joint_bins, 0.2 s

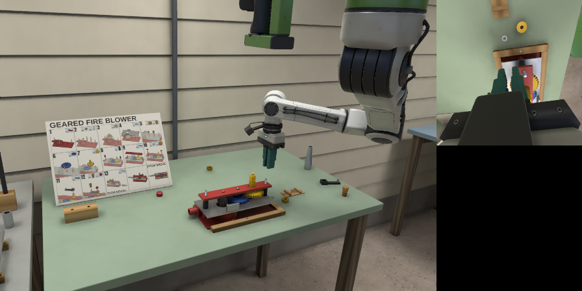R joints 67 60 -98 116 59 -96 136, 776 -88 148, 0 0 -100, -100 -7 0, 12. Torso joints 565. Base. Camera -155 572 609, 85 -41 -33, -43 -90 4

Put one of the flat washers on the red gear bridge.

131 121 120 113 118 139 116 93 128 128 128 128
